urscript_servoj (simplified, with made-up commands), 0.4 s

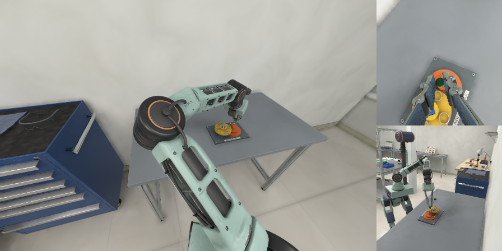R joints 112 -57 93 106 -112 -45 -16, 632 32 125, 54 -23 -81, -38 -92 1, 18. Torso joints 280. Base. Head 15 42. Camera 1 156 574, 72 19 -66, 25 -97 0
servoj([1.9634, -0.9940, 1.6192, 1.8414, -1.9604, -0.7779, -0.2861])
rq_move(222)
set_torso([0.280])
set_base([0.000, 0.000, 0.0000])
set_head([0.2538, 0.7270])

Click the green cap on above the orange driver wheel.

servoj([1.9661, -1.0059, 1.6400, 1.8520, -1.9360, -0.7485, -0.2984])
rq_move(255)
set_base([0.000, 0.000, 0.0003])
